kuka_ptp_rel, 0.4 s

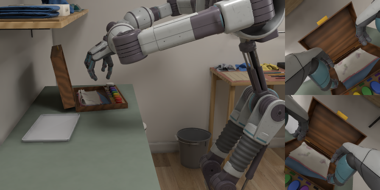R joints 110 83 -108 106 70 -37 23, 657 -497 159, 0 0 -100, 98 17 0, 46, tips 21 25 153, 30 92 155, 5 91 154. L joints 93 -3 -90 91 35 -97 96, 629 -304 160, 0 1 -100, -100 -9 0, 46, tips 21 -25 153, 30 -92 154, 6 -91 155. Torso joints 498. Base. Camera 591 1367 553, -10 -95 -29, -99 11 0

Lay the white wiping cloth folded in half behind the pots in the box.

R: GRIP(78.9)
R: SET_thumb({thumb_x 0.1, thumb_y -33.0, thumb_z -0.7})
R: SET_index({index_x -7.6, index_y 34.0, index_z -2.2})
R: SET_middle({middle_x 2.7, middle_y -34.7, middle_z -56.1})
